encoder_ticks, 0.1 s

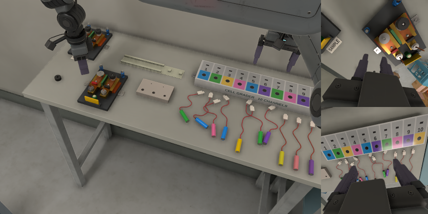R joints -9 2 -14 102 -4 -93 19, 367 -154 185, 0 0 -100, 0 -100 0, 94. L joints -5 64 -44 86 -39 -23 32, 232 472 77, 0 0 -100, -79 -61 0, 34. Torso joints 751. Base. Camera -435 -39 819, 61 20 -77, 33 -94 2
1947,2071,1884,3212,2002,987,2260,94,1986,2774,1551,3022,1606,1791,2408,34,751,0,0,2048

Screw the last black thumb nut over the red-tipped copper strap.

1947,2072,1883,3212,2002,987,2260,94,1945,2759,1614,2999,1597,1796,2627,34,751,0,0,2048
